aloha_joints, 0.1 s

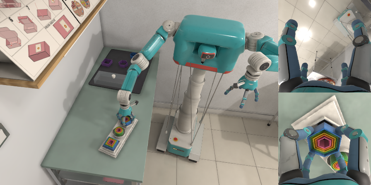R joints 54 33 -33 38 54 -83 -5, 583 -391 907, 0 2 -100, 99 16 1, 62, tips 0 -38 123, 38 0 123, 0 37 123, -38 0 123. L joints 87 54 -60 94 -81 104 -31, 474 213 1222, 0 0 -100, 0 -100 0, 126, tips 0 73 123, 73 0 123, 0 -73 123, -73 0 123. Torso joints 579. Base. Camera 1317 -55 1929, -68 -23 -69, -33 95 1
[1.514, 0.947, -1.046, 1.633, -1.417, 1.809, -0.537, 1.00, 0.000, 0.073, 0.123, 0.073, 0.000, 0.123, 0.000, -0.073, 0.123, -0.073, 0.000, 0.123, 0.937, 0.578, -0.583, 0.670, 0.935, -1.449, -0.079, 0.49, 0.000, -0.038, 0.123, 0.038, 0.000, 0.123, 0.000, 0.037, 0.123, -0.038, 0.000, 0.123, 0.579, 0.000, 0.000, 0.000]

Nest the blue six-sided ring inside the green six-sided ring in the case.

[1.514, 0.947, -1.046, 1.633, -1.417, 1.809, -0.537, 1.00, 0.000, 0.073, 0.123, 0.073, 0.000, 0.123, 0.000, -0.073, 0.123, -0.073, 0.000, 0.123, 0.937, 0.568, -0.585, 0.644, 0.932, -1.428, -0.090, 0.38, 0.000, -0.027, 0.121, 0.021, 0.000, 0.118, 0.000, 0.021, 0.118, -0.020, 0.000, 0.119, 0.579, 0.000, 0.000, 0.000]
